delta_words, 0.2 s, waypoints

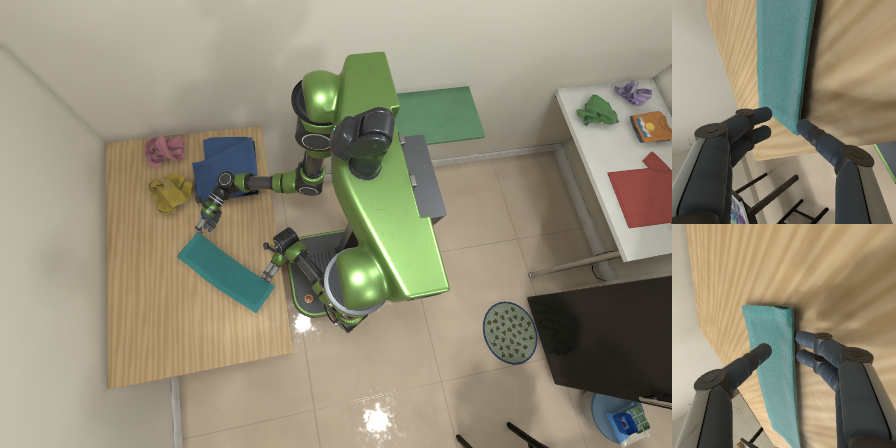R -421 1463 401, -37 77 -53, 44 64 63, 26, tips 0 -22 145, 12 21 147, -12 21 147. L -142 1463 210, -43 64 -63, 36 77 53, 27, tips 0 23 146, 12 -21 147, -12 -21 146. Base. Camera 1524, 8 95 29, 100 -9 0

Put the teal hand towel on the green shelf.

R right 5 up 22 away 8t500500500i500500500m500500500 L right 5 up 22 away 7 tipaway 0 close 1t500500500i500500500m500499500 B500500500
